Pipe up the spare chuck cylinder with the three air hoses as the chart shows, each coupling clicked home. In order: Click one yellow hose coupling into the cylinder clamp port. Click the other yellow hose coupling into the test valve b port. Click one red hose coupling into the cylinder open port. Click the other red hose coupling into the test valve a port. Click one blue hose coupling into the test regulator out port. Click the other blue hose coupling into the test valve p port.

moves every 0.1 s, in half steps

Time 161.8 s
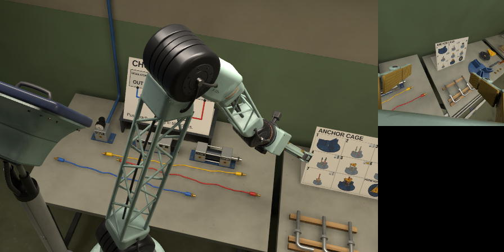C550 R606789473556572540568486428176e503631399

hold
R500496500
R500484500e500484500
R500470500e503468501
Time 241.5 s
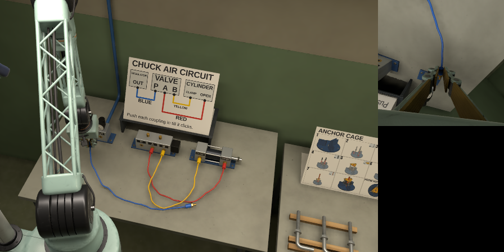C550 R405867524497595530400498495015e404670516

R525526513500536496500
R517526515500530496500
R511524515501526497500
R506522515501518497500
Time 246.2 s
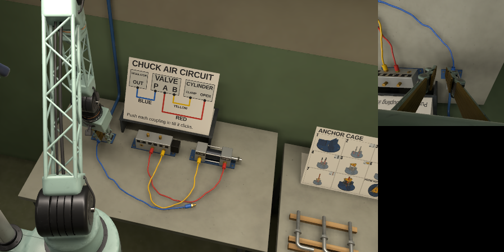C550 R424857524507597523406499533031e418657509

R603502450488516503500
R601504451490516502500
R594508454492516501500
R581512461492514501500
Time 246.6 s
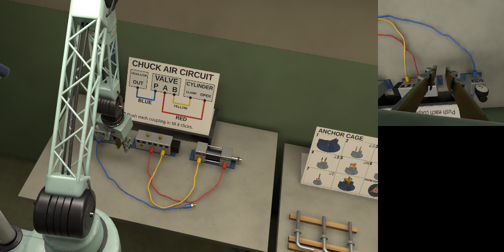C550 R445858513506599516410498543031e441657508

R560514473493510499500
R539512479495506498500
R518508490
hold
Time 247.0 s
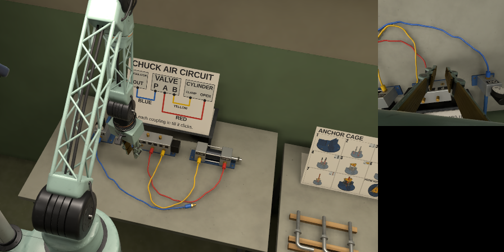C550 R455860509506599513412499548031e452659507

hold
hold
R500500500
B500501494
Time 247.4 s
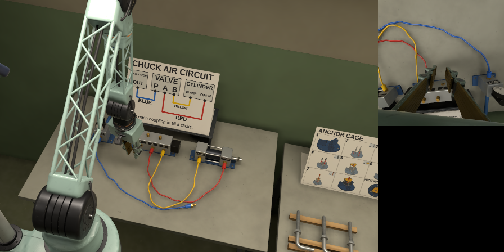C550 R455860509507599512412500548031e451659508

B500503483
B500505470
B500508458
B500510447
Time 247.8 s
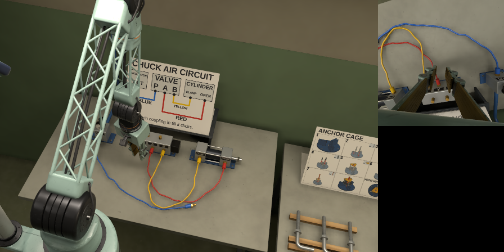C550 R464860506508599512416500555031e460659506

B499512439
B498513432
B497514426
B497514423
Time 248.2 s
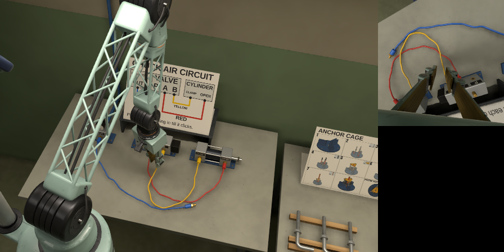C550 R484860497509599510429500570031e480659496

B496514423
B495514424
B495513427
B494511432
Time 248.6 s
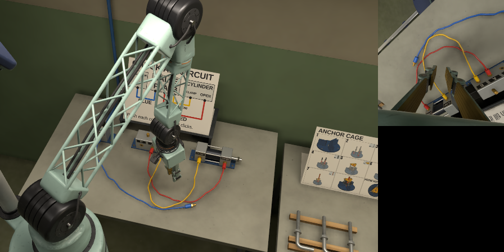C550 R503860480511599508447499585031e500659480

B494510440
B495508449
B496506459
B497504471
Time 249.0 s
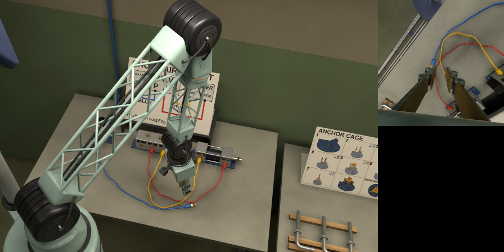C550 R514860464512599506461499592031e511659465

B498502483
hold
hold
hold
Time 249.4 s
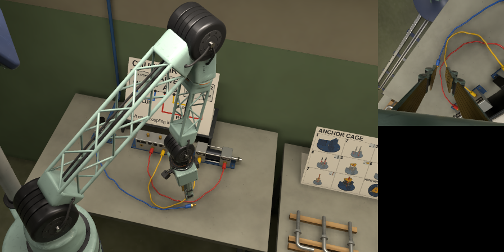C550 R516860461513599505464500593031e512659462

hold
hold
R503518495500504500500
R506540488500508500500
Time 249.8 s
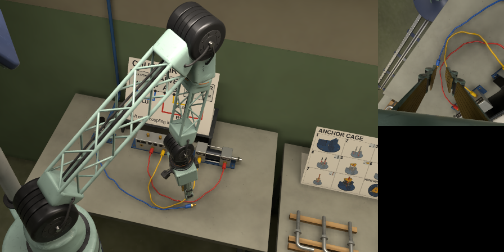C550 R516861461513599505465500594031e513660463

R510562485500512500500
R507574486500514500500
R503568490500512500500
R502554496
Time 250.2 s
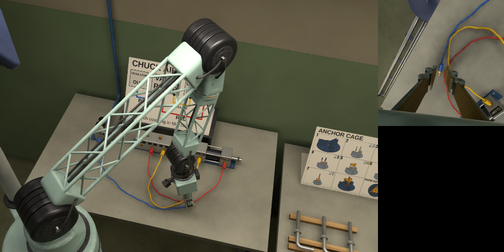C550 R518876458513599504474500596031e523676467

R499538497501502498500
R500528500
R500516500
R500506500
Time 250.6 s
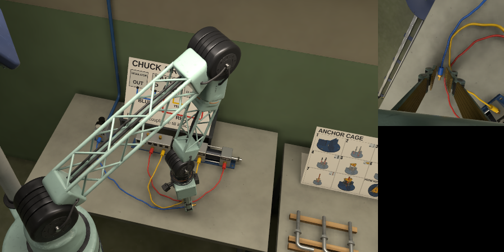C550 R517882458513599504474500597030e526683470

R500506500500500500470
hold
R501506498498500499500
hold
